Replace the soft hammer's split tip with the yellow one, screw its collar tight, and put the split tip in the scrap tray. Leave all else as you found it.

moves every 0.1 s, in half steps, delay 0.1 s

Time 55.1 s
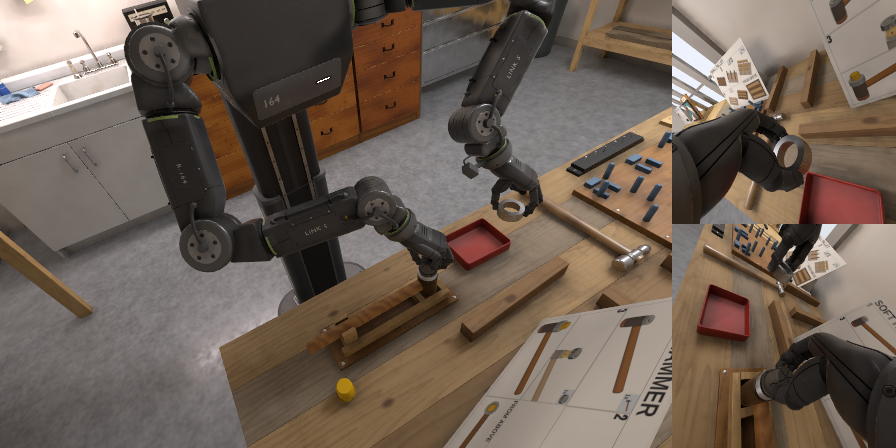C544 R525642360500600500598500480022t514523604i520557605m504559605r492534552l482533547e427606355 L570630380500600500407500536041t512489604i520435605m505436606r491464547l482465543e582540437

R468454522t501527489i498486496m501485494r500500498l500501498
R440478541t501525490i498487496m501486495r500501498
R422514555t501524491i498488497l500501498
R416546560t501523492i498489497m499487495r500501499
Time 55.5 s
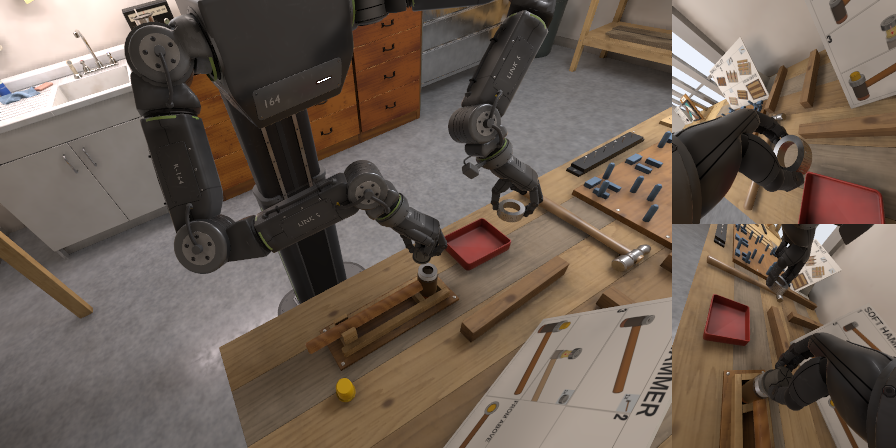C544 R520635363500600500598500480023t513523604i520557605m505559605r492534549l482534544e424605354 L571631380500600500407500536041t512489604i520435605m505436606r491464547l482465543e582540437

R426572555t501522492m499487495r500501499l500501499
R439590545t500519494i499491497m499489496e439514533
R456594533t500514496i499494498m500491497r500501499e455510529 L498498500
R472588519
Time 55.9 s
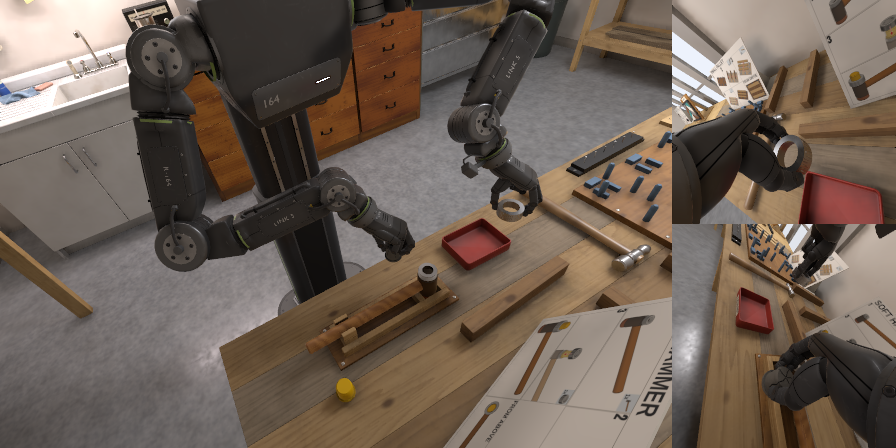C544 R507646373500600500598500480023t513522604i520557605m505559605r492535548l482535543e411609360 L570630380500600500407500536041t512489604i520435605m505436606r491464547l482465543e582540437

R485574512t501516495i499493498
R494560505t501520494i499491498m500489496
R496544502t502526490i498488496m500486494
R498532500t502529489i498487496m500484494
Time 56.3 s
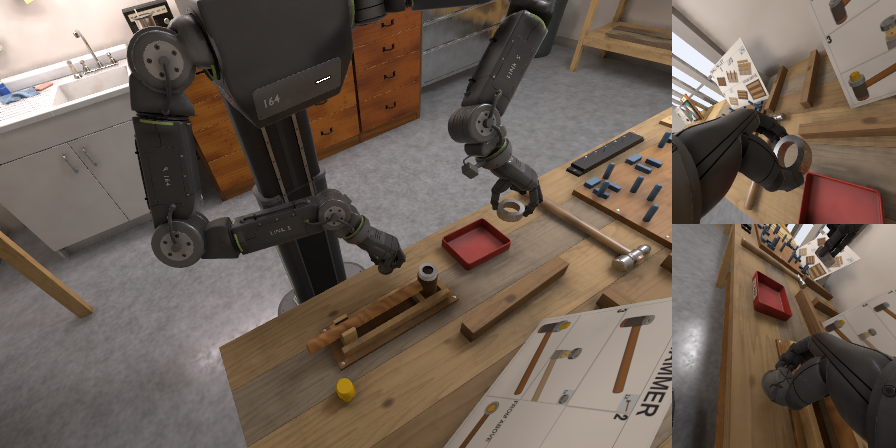C544 R504660376500600500598500480024t512522604i520557605m505559605r492536547l482535543e408610364 L570630380500600500407500536041t512489604i520435605m505436606r491464547l482465543e582540437

R498522500t503530488i498485495m500483493
hold
Ri498486496m500483494
Rt503528489i498487496m500484494
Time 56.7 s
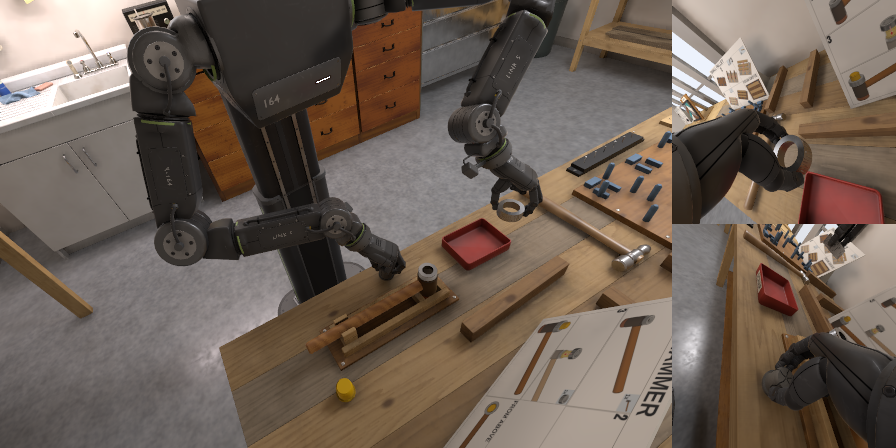C544 R504665376500600500598500480023t512522604i520556605m505559605r492536547l482535543e408611365 L570630380500600500407500536041t512489604i520435605m505436606r491464547l482465543e582540437

Rt503527490i498488497m500485495
Rt503526491i498489497
Rt501513497i499494499m499492498
R496500502500502500500t500501500i500500499m499500500
Rt500499500i500501500m500501500
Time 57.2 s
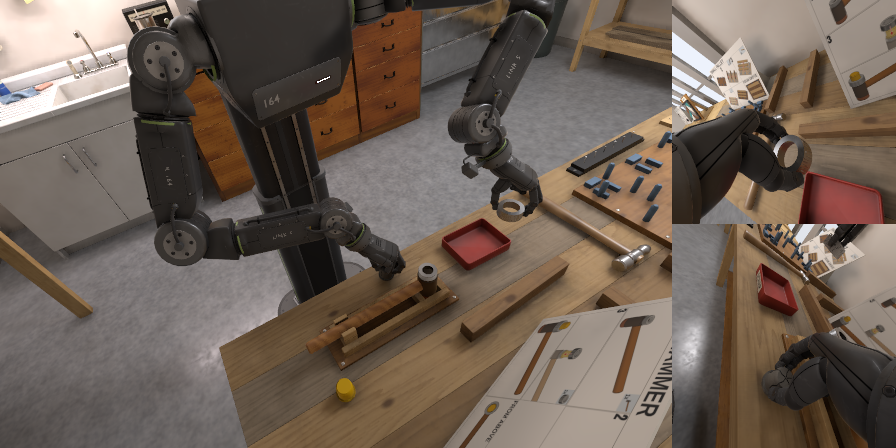C544 R504665376500600500598500480024t512521604i520556605m506559605r492536547l482535543e408611365 L570630380500600500407500536041t512489604i520435605m505436606r491464547l482465543e582540437

R498500502500504500500t500499500i500502500m500502500 Lt503479496
Rt500499500i500502500m500502500
R498500500500500500500t500498500i500503500m500502500
R498498500t501491499i500508500m500507499r500500501l500499502
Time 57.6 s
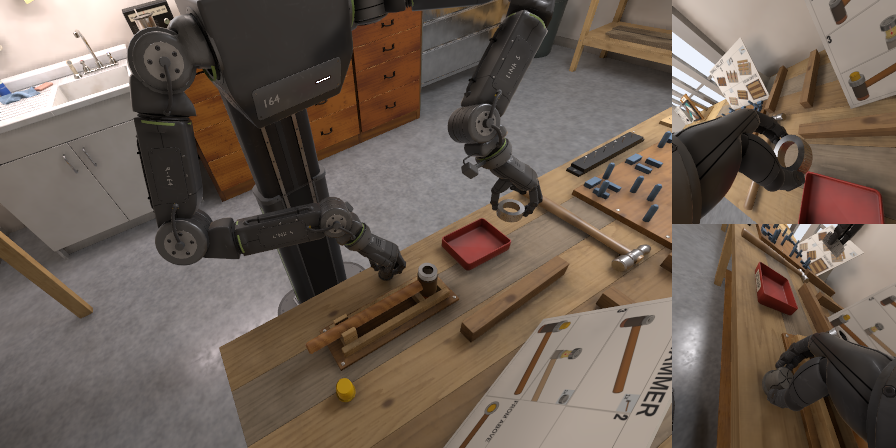C544 R504665376500600500598500479028t512519605i520559605m505562606r492536547l482535543e408611366 L570630380500600500407500536041t513489605i520435605m505437606r491464547l482465543e582540437

R498496500498496500500t501491500r500498505l501498503
R498488500t501494500i500506500m500504500l501498505
R498474500r500499503l500500503
R498450500r500500502l500500503
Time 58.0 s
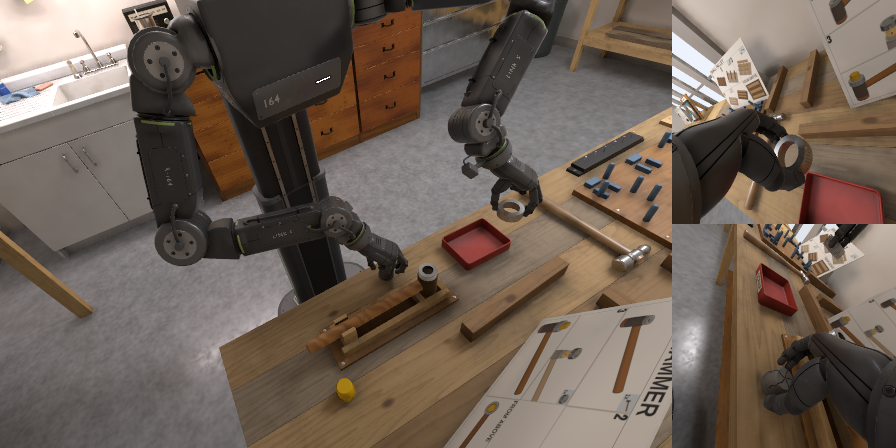C544 R504664376500600500598500480043t513511604i520566605m506568605r492534552l482533547e408611366 L570630380500600500407500536041t513489605i520435605m505437606r491464547l482465543e582540437

R498426500r500500502
R495408494500502500500l500499502 Lt500479496
R490396481500508500500r500500502l500500501e500482468
R481410456500516500500l500500501e490478463
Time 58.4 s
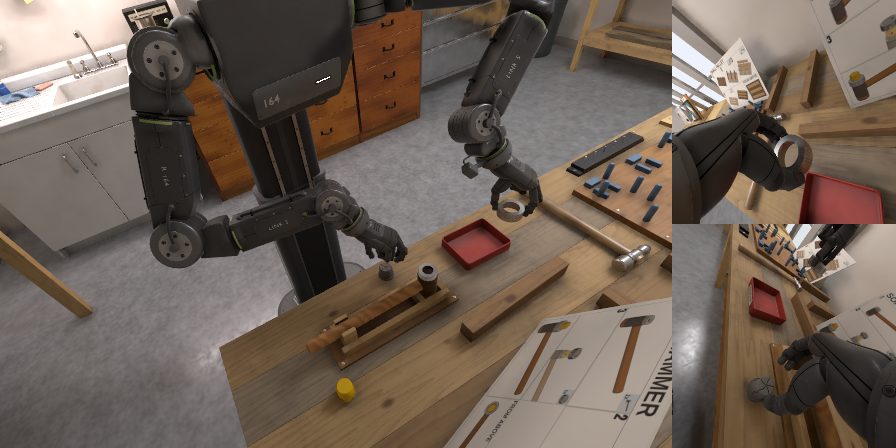C544 R504651375500600500598500480044t513511604i520567605m506568605r492534554l482533549e407610363 L570630380500600500407500536041t513489605i520435605m505437606r491464547l482465543e582540437

R467444423500522500500r500500502
R458474398500528500500
R452492385500530500500
R450498383500530500500
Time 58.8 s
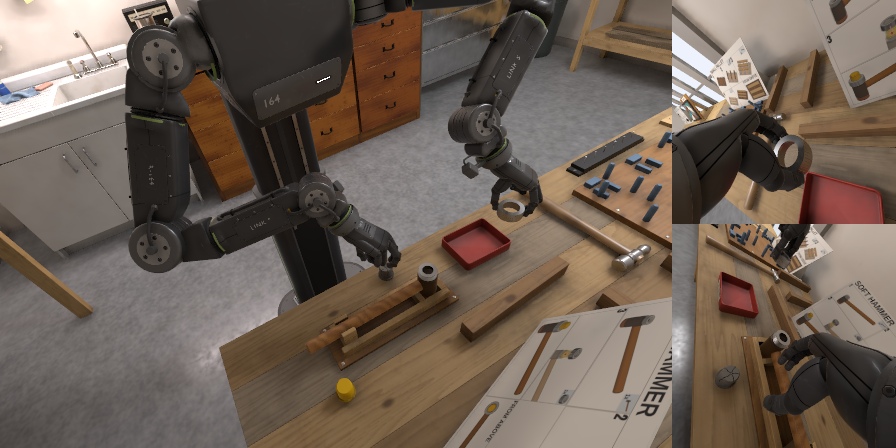C544 R497641359500600500593500464044t513511604i520567605m506568605r492534556l482533550e401604356 L570630380500600500407500536041t513489605i520435605m505437606r491464547l482465543e582540437

R450498383500530500500
R450500383500530500500
R452500383500530500500
R452508385498532500500
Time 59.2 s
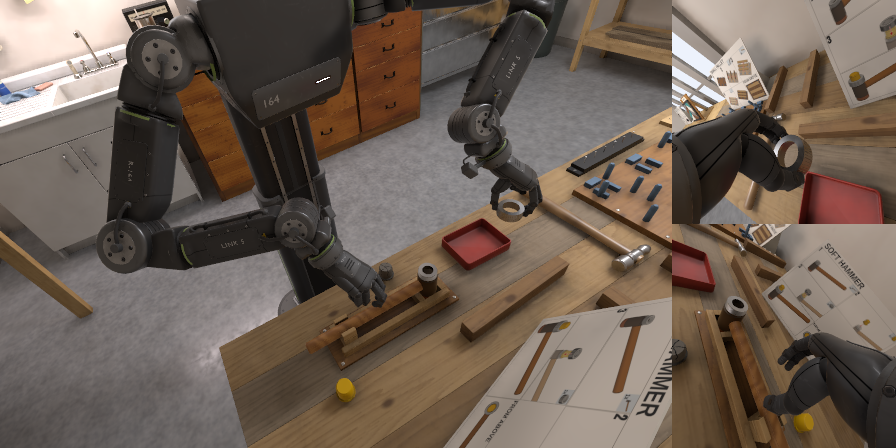C544 R490641340500600501586500450044t513511604i520567605m506568605r492534556l482533550e395600353 L570630380500600500407500536041t513489605i520435605m505437606r491464547l482465543e582540437

R452518385498532500500
R456530394498528500500
R461538408498520500500
R469540425498512500500
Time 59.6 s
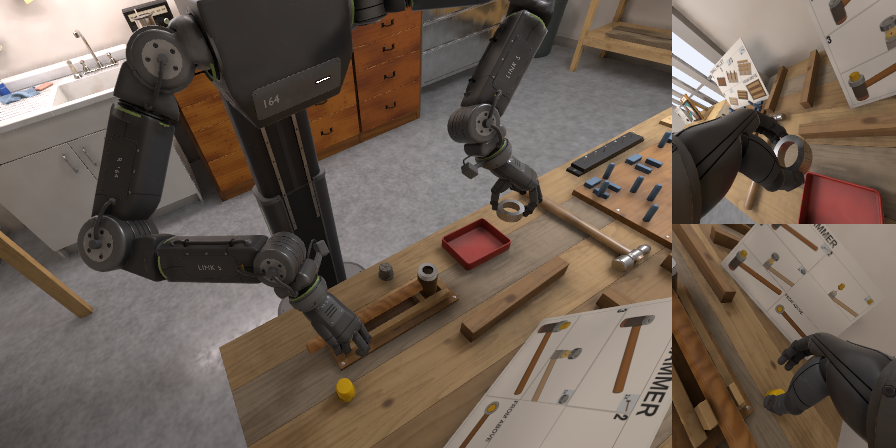C544 R481646318500600501575500434044t513511604i520567605m506568605r492534556l482533550e390595350 L570630380500600500407500536041t513489605i520435605m505437606r491464547l482465543e582540437

R475536442
R484526464
R490512481
R495504494
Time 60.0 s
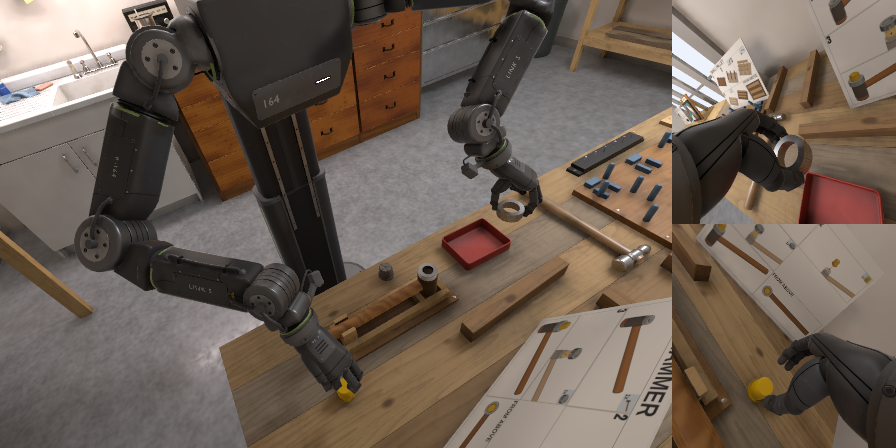C544 R478651310500600500574500432044t513511604i520567605m506568605r492534556l482533550e390595350 L570630380500600500407500536041t513489605i520435605m505437606r491464547l482465543e582540437

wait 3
R500498502
hold
Lt499479496m501510497
hold
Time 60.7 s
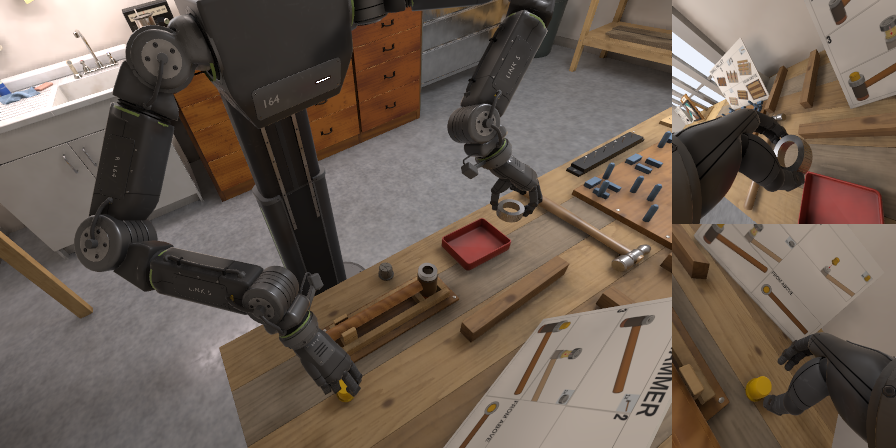C544 R478651310500600500574500432044t513511604i520567605m506568605r492534556l482533550e390595350 L570630380500600500407500536041t513489604i520435605m505437606r491464547l482465543e582540437

hold
hold
Lt502479497
R500500504
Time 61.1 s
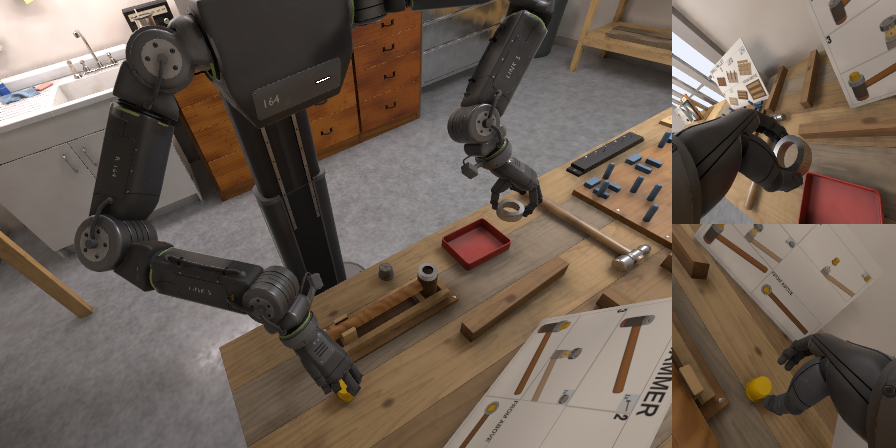C544 R478651310500600500574500432044t513511604i520567605m506568605r492534556l482533550e390595350 L570630380500600500407500536041t510489604i520435605m506436606r491464547l482465543e582540437

hold
Lt503479496i498510498
hold
hold
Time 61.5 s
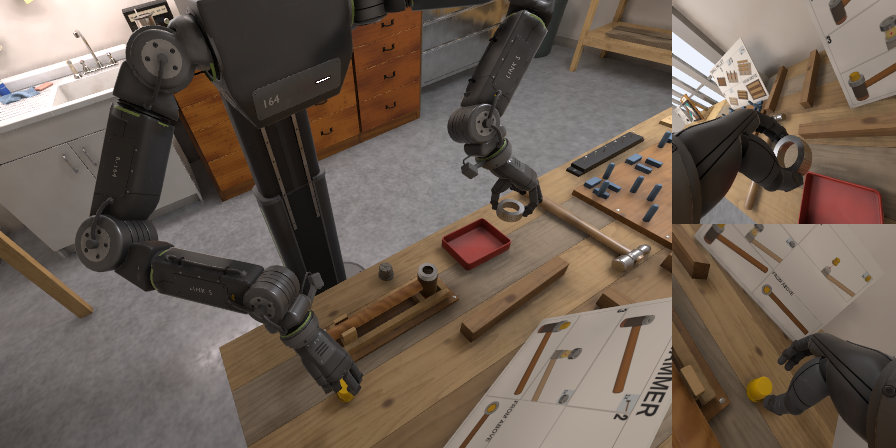C544 R478652310500600500574500432044t513511604i520567605m506568605r492534556l482533550e390595350 L570630380500600500407500536041t511489605i520435605m506436606r491464547l482465543e582540437

R500524500e508504499 Lt503477496m499511497
R500550500
R500560500
R500556502
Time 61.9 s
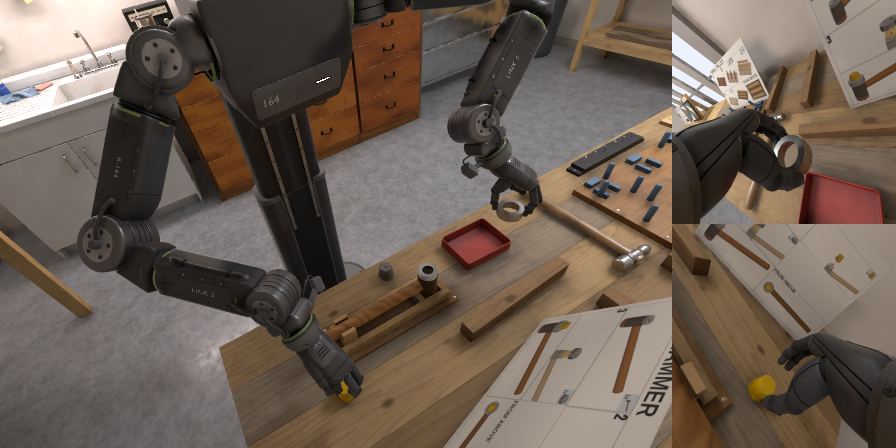C544 R478655310500600500574500432044t513511604i520567605m506568605r492534556l482533550e391596350 L570630380500600500407500536041t512489605i519435605m506436606r491464547l482465543e582540437

R498542502 Lt502479496
R498532502
R498518500
hold
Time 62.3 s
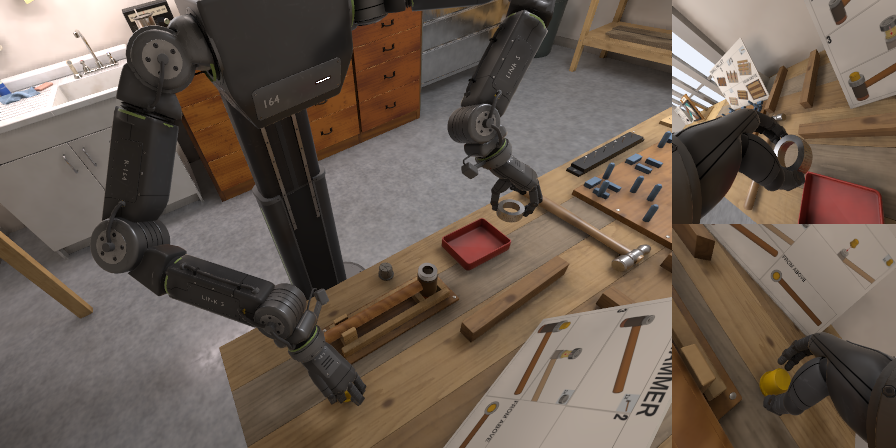C544 R478664310500600500574500432044t513511604i520567605m506568605r492534556l482533550e394598352 L570630380500600500407500536041t513489605i519435605m505436606r491464547l482465543e582540437

hold
hold
Rt500503500i499497500m500497500 Lt500479496
R498498502500502500500t500509500i499492500m500491500
R498498502500504500500t500512500i500488500m500488500
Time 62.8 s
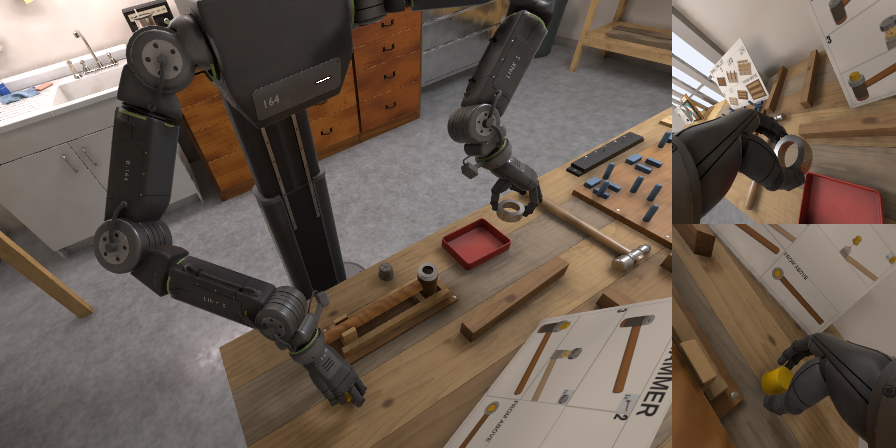C544 R478665310500600500574500432041t513512605i520566605m506566605r492534556l482533550e394599352 L570630380500600500407500536041t513489605i519435605m505436606r491464547l482465543e582540437

Rt500503499i500499500m500498499
Rt501514497i499494499m499494498r500500498l500500499
R498500502500498500500t502526491i498489497m499488495l500500498
Rt503533486i498483495m499483493r500500497l501500498
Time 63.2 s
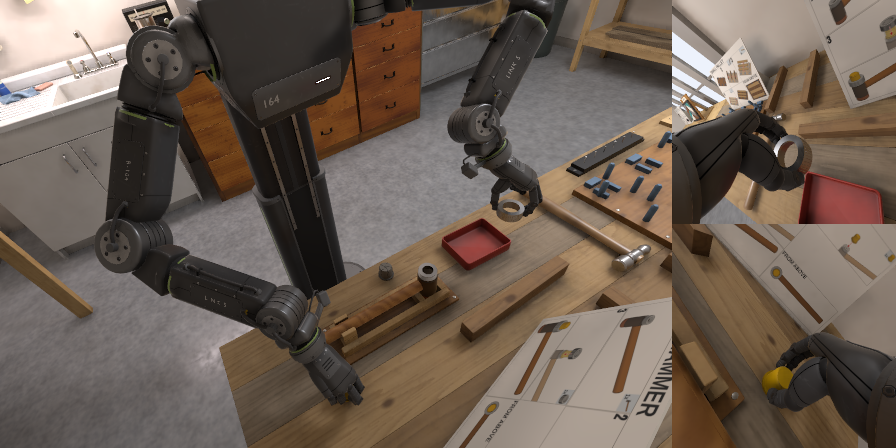C544 R478665310500600500572500431025t513521604i519559605m505560605r492534555l482533549e394599352 L570630380500600500407500536041t513489605i519435605m505436606r491464547l482465543e582540437

R498498500500496500500m500482493l501501498
Rt502525491i499487496m500484494r500500498l501501498
Rt501521493i499488497m500485495r500500498
Rm499486495r500500498l500500498
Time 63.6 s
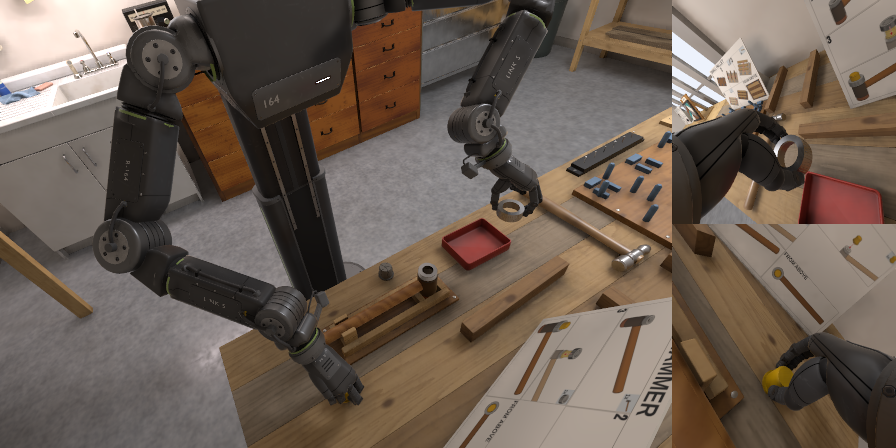C544 R478665310500600500574500432023t514523604i520557605m505559605r492534552l483534547e394599352 L570630380500600500407500536041t513489605i519435605m505436606r491464547l482465543e582540437

Rt501520493i499490497m499487496r500500498l500500498
Rt501519494i499491498m500488496r500500498
R500496502t500518495i499493498m500489497r500500498l500500498
R500480502t500517495m500490496r500500498
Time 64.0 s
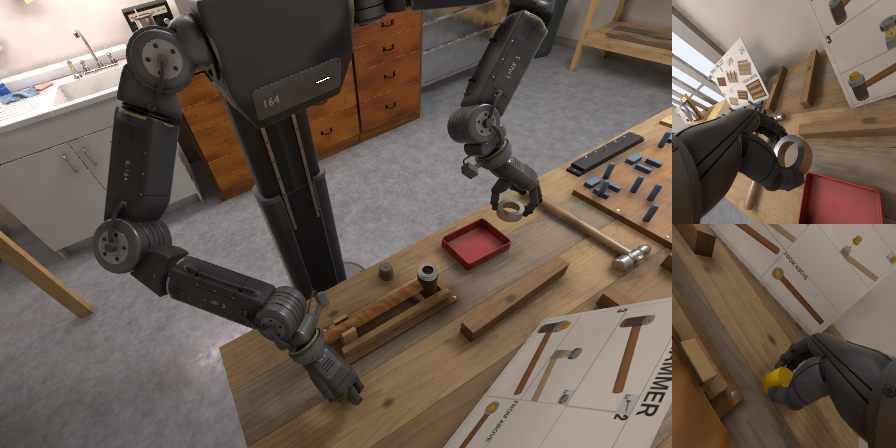C544 R478665310500600500574500433023t513522604i520557605m505559605r492534550l482534545e394599352 L570630380500600500407500536041t513489605i519435605m505436606r491464547l482465543e582540437

R500458502t500516495r499501498
R498430502i499494498l500501499
R500408504m500490497
R514396518500492500500t501521493i499491498m500488496r500501499
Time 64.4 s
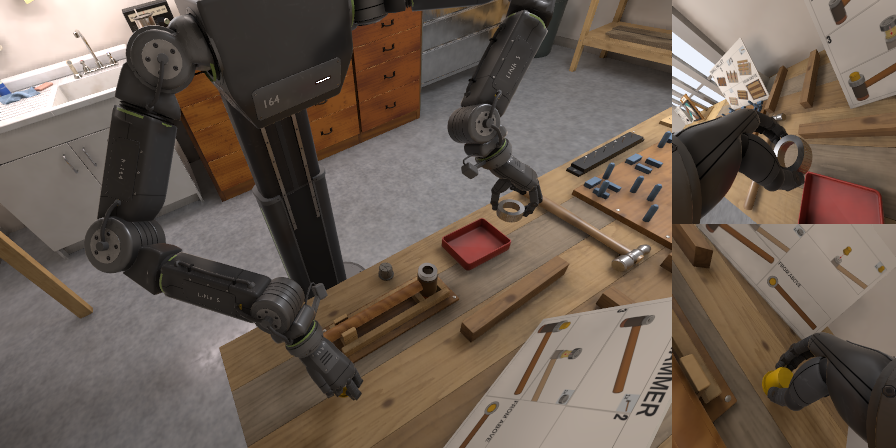C544 R478657310500600500574500432024t513521604i520557605m505559605r491534548l482535543e392597351 L570630380500600500407500536041t513489605i519435605m505436606r491464547l482465543e582540437

R530398537500482500500t502526490i499488497m500486495
R551416561500472500500t503530488i498486496m500484494r500501499
R567434575500466500500t502529488i498487496
R576448586502464500500t502528489i498488496r500501500e550504480
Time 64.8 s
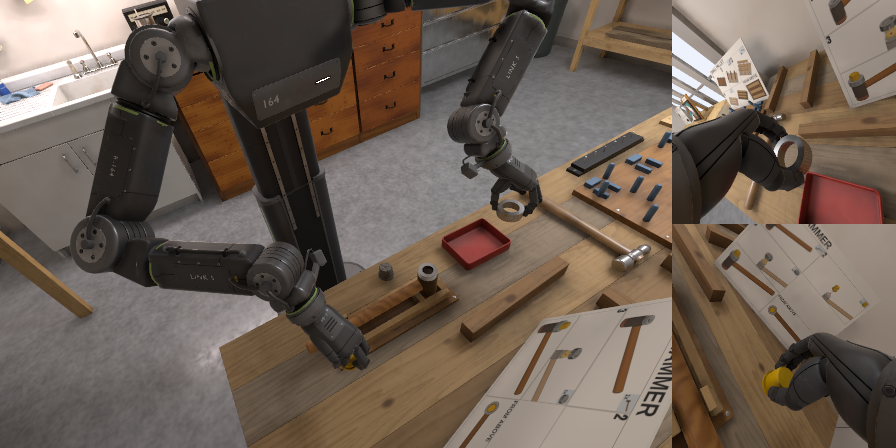C544 R485640317500600499581500441023t513522604i520556605m505559605r492535547l482535543e391593347 L570630380500600500407500536041t513489605i519435605m505436606r491464547l482465543e582540437

R581452589502462500500t502526490m499485494
R581456589500462500500t502524491i498489497m499486495
R581462591500462500500t502523492i498490497
R581470593500464500500t502522492i499491497m500487495
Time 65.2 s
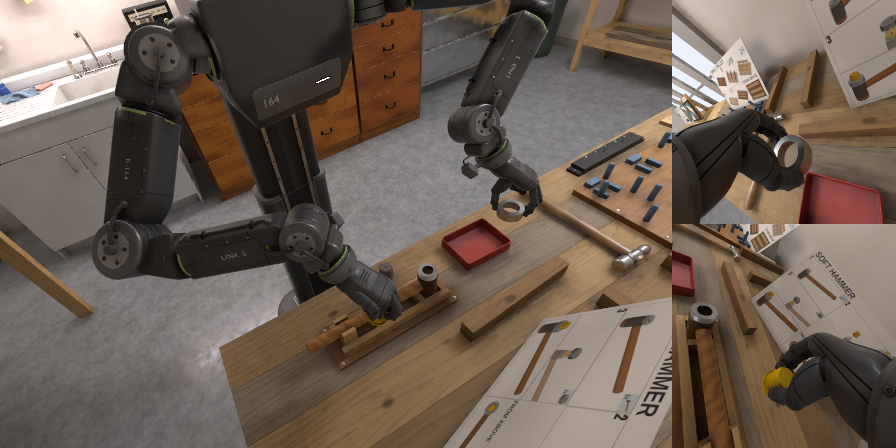C544 R499632332500600500592500461023t513522604i520556605m505559605r492536547l482535543e401594344 L570630380500600500407500536041t513489605i519435605m505436606r491464547l482465543e582540437

R581478593502466500500t502519494i499492498m500489496 Lt499479496i499510499
R581486593502474500500t501516495i499494498m500490496
R577494588t501514496i499495499m500491497
R565498577500494498500t501516495i499493498m500490496
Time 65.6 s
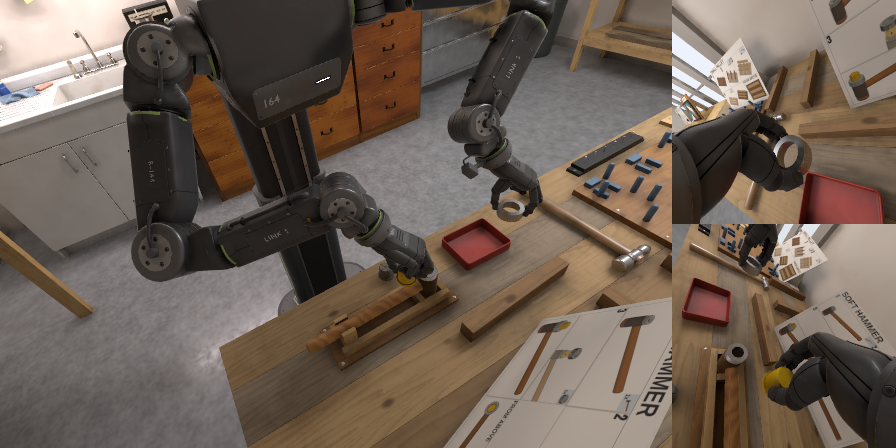C544 R514629348499600500598501479023t513522604i520557605m505559605r492536547l482535543e416597344 L570630380500600500407500536041t511489605i519435605m505436606r491464547l482465543e582540437

R553498562500498498500t501519494i499492498m499488496 Lt502480496
R540498546m499489496
R528498533t501518495 Lt502481497i499509499m500510497
R514498518 Lt502480497
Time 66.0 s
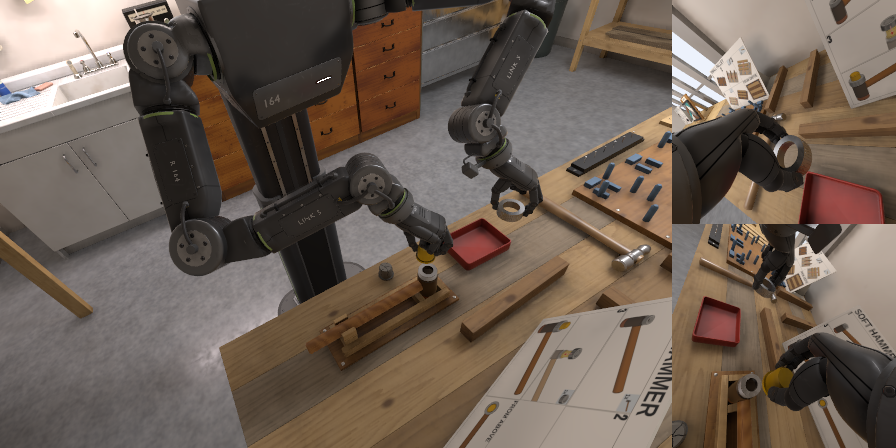C544 R524629359500600500598500480023t513522604i520557605m505559605r492536547l482535543e428601348 L570630380500600500407500536041t511489604i519435606m505436606r491464547l482465543e582540437

Lt502479496
hold
hold
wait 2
Lt502480497i499510498
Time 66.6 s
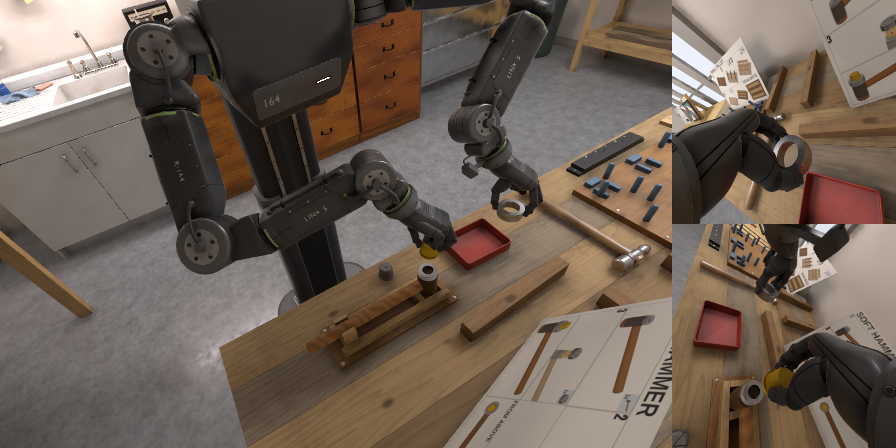C544 R525629360500600500598500480023t513522604i520556605m505559605r492536547l482535543e430601349 L570630380500600500407500536041t512489604i520434606m505436606r491464547l482465543e582540437

hold
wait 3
R496498500 Lt502478496m500511497
hold
hold
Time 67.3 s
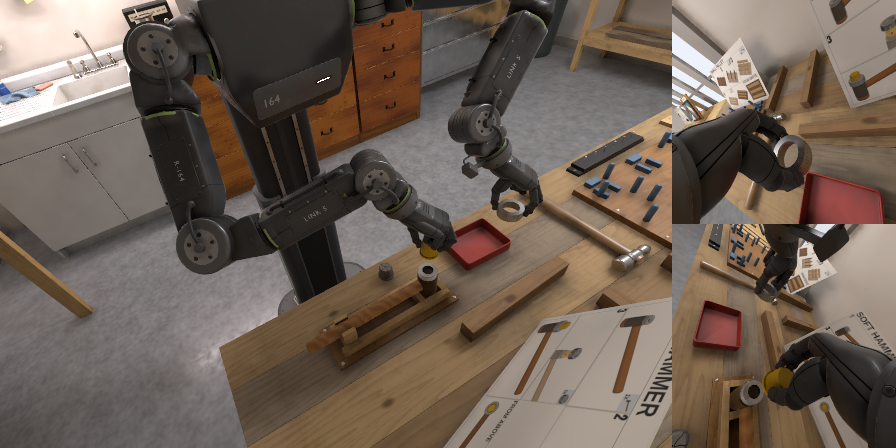C544 R525629360500600500598500480023t513522604i520556605m505559605r492536547l482535543e430601349 L570630380500600500407500536041t512489605i520435605m506436605r491464547l482465543e582540437

hold
R498520502
R498538504
R498552504
R496552504
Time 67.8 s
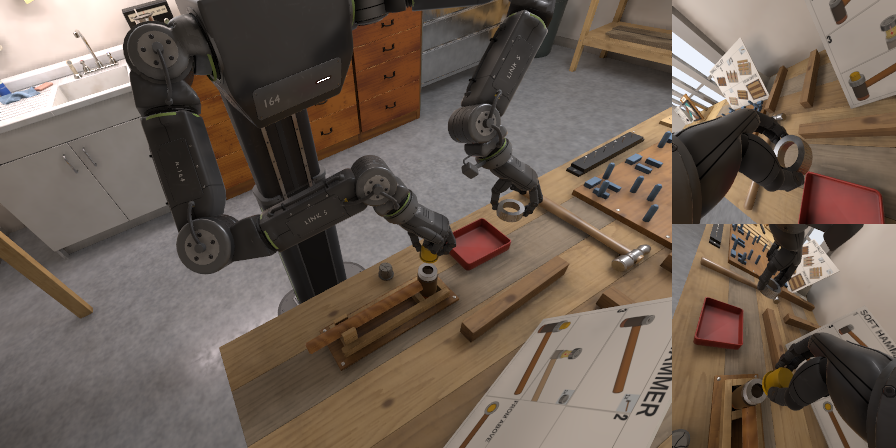C544 R525633360500600500598500480023t513522604i520556605m505559605r492536547l482535543e430602350 L570630380500600500407500536041t512489605i520435605m506436605r491464547l482465543e582540437

R496544502
R496534502
R498524500
R498516500
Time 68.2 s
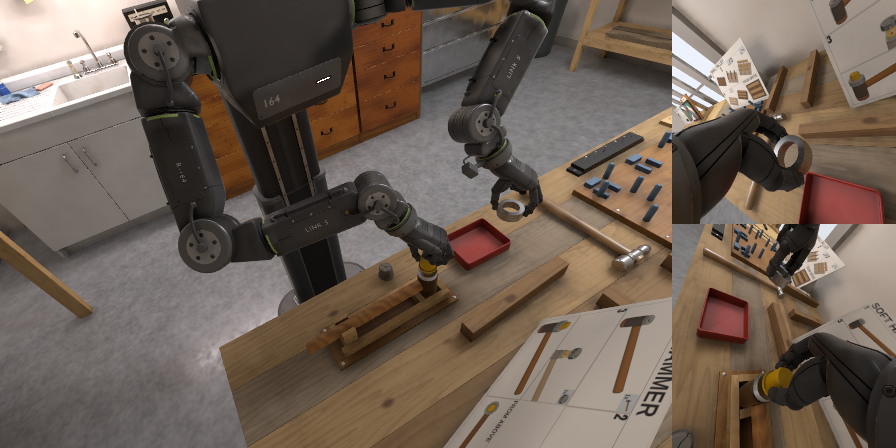C544 R525641361500600500598500480023t513522604i520556605m505559605r492536547l482535543e428604353 L570630380500600500407500536041t512489605i520435605m506436605r491464547l482465543e582540437

R498514500
R496512500
R496508502
hold
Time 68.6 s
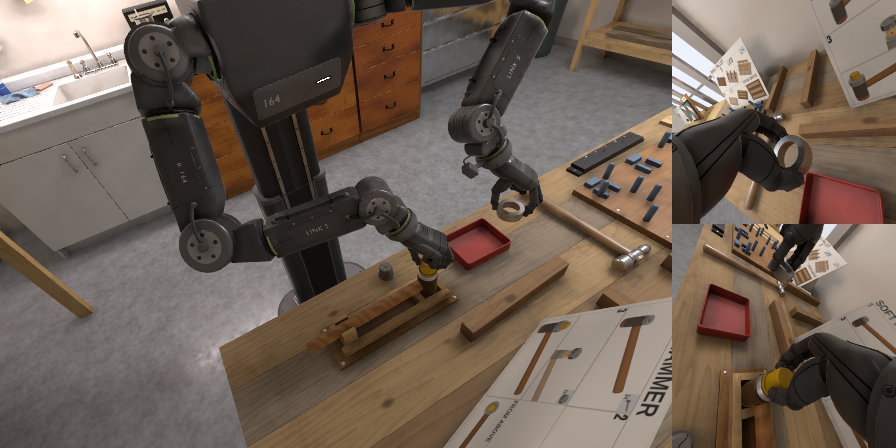C544 R525644360500600500598500480023t513522604i520556605m505559605r492536547l482535543e428605354 L570630380500600500407500536041t512489605i520435605m506436605r491464547l482465543e582540437

hold
R498500500t501520494i499492498
Rt501522492i498490497m500487495
Rt501518495i499492498m500490497
Rt500506498i500497499m500497499
R498500500500502500500t500499500i500501500m500501500
Rt500499500i500502500m500501500
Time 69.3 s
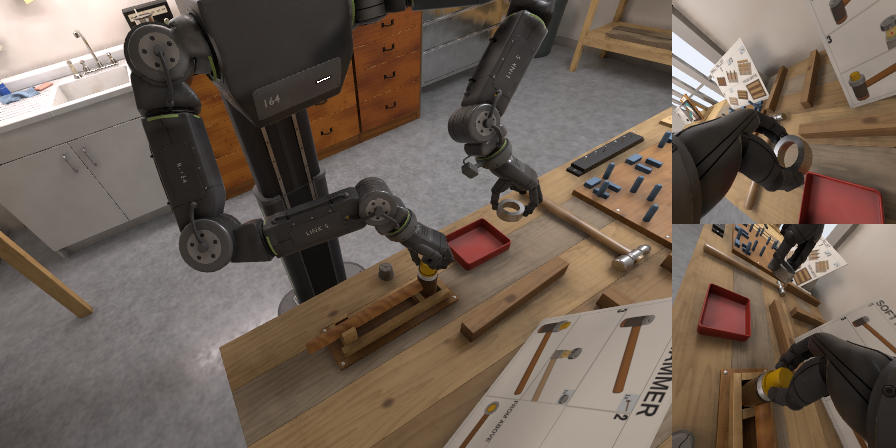C544 R525644360500600500598500480024t513521604i520557605m505559605r492536547l482535543e428605354 L570630380500600500407500536041t512489605i520435605m506436605r491464547l482465543e582540437

R498500500500504500500t500499500i500502500m500502500
R496500500500502500500t500498500i500503500m500503500
R496500502500500500500t500494500i500506500m500506500r500499501l500499501
R498498502500498500500t500491500i500508500m500507500r500499504l500499503
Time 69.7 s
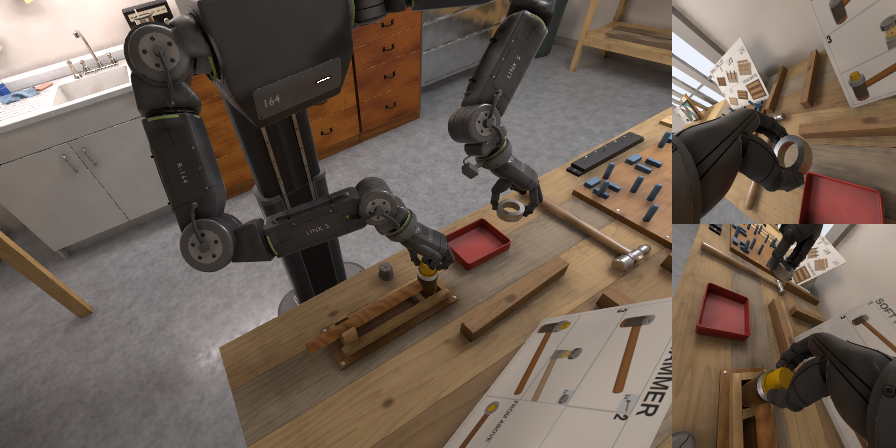C544 R525644360500600500598500479029t513519604i520559605m505561605r492536547l482535543e428605354 L570630380500600500407500536041t512489605i520435605m506436605r491464547l482465543e582540437

R498492500500496500500t500493500m500505500r500499503e503492490
R498476500i500504500r500499505l500499505e504488485
R494456499r500499504e502486482 L494498501
R481434494r500499504e493484475 L481496494
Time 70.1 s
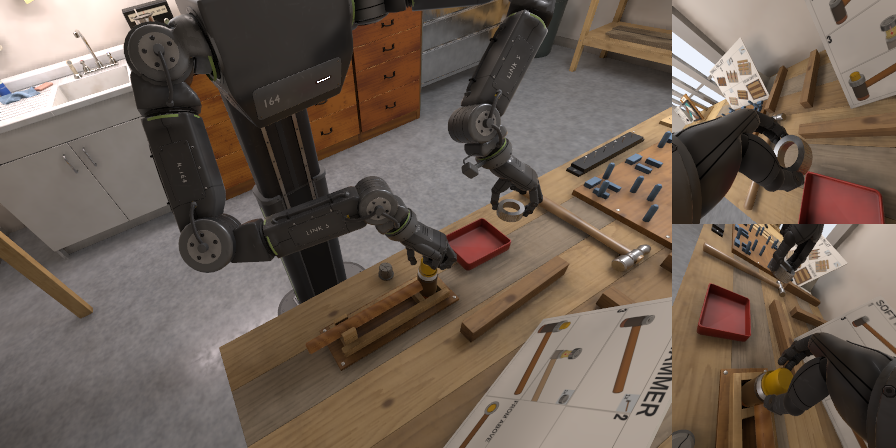C544 R525643360499600500598501480043t513511604i520567605m505568605r492535551l482534546e428604353 L570630380500600500407500536041t512489605i520435605m506436605r491464547l482465543e582540437

R462424484r500500502e474480469 L464496486
R428442470r500500502l501500501e440478467 L441494477
R402466455e406474469 L422494467
R383488447500500500500e382470473 L405492459
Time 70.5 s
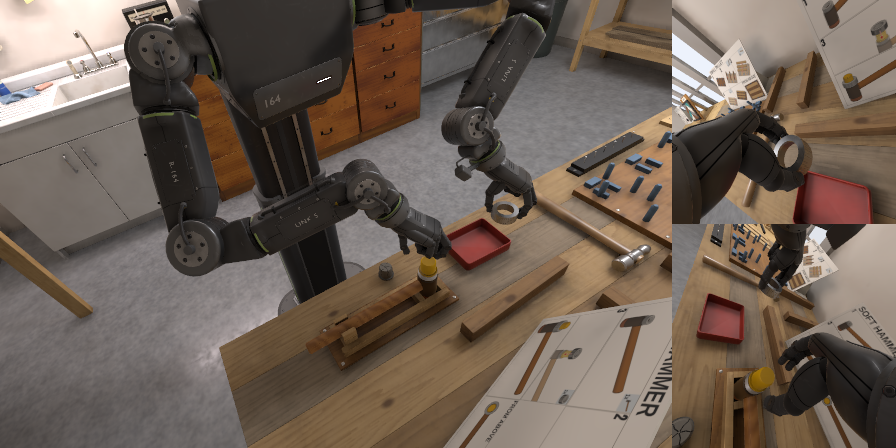C544 R520631358500600500598500480044t513511604i520567605m505568605r492534555l482533549e424601348 L566630378500600500407500536041t512489605i520435605m506436605r491464547l482465543e581540433

R377496444e373462478 L394492456e454498397
R377500446e371452485 L392492454e436480383
R377500446 L392492454e422472380
R377494446 L394492456e415470389
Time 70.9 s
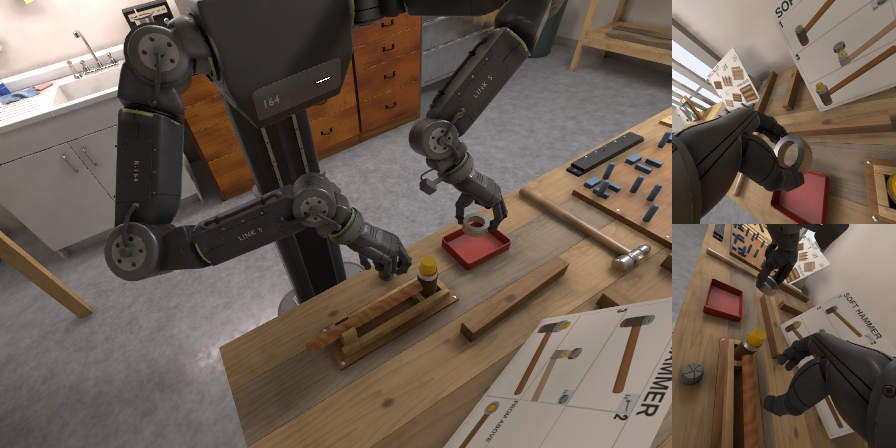C544 R499630349501600500598499480044t513511604i520567605m505568605r492534556l482533550e402595344 L548629370500600500407500536041t512489605i520435605m506436605r491464547l482465543e574540416

R379488448 L398494457e412478403
R383476449 L413502466e421492423
R390466452 L433514474t503478496e441508446
R402462457 L458524485e458520465
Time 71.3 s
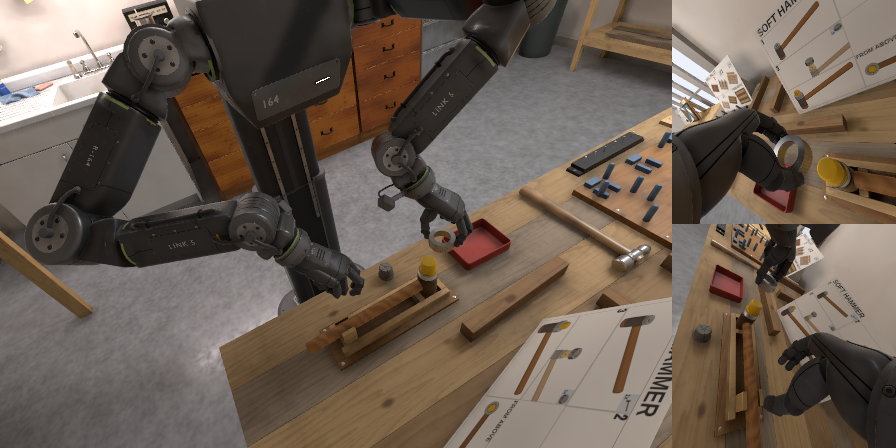C544 R478628339501600500598499480044t513511604i520567605m505568605r492534556l482533550e380581344 L530629362501600500407500536041t512489605i520435605m506437605r491464547l482465543e558536398

R422466467 L479530494
R451478479 L494522501
L500510502
hold
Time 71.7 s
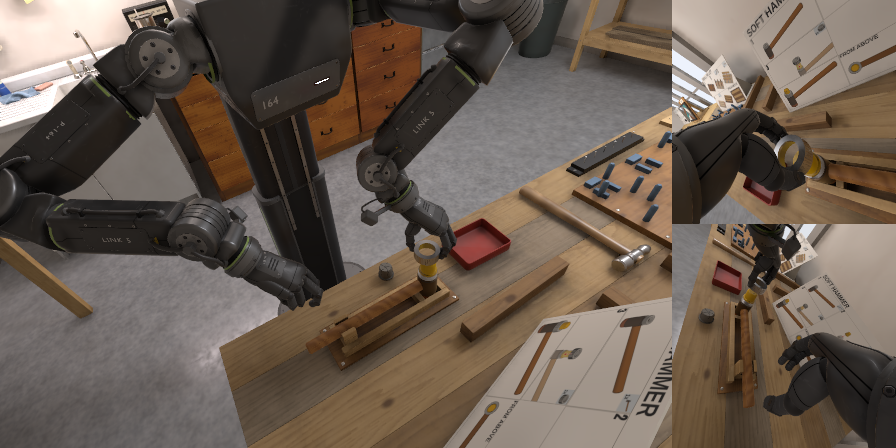C544 R463622332500600500598500480044t513511604i520567605m505568605r492534556l482533550e367565345 L524633360500600500407500536041t514489605i520435605m506437605r491464547l482465543e553540393

hold
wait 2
Lt500477496
R503500506 L503498506
hold
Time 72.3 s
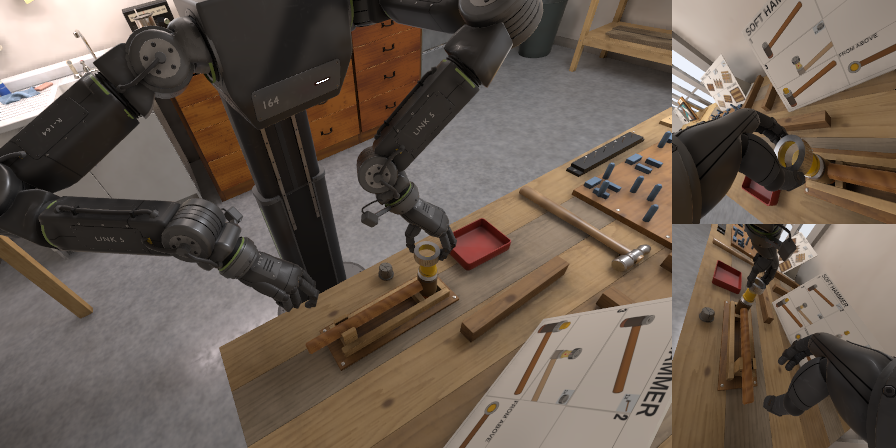C544 R462622332500600500598500480044t513511604i520567605m505568605r492534556l482533550e367564346 L525634360500600500407500536041t513489605i520435605m506437605r491464547l482465543e553540393

R503500506
hold
hold
Lt501479496
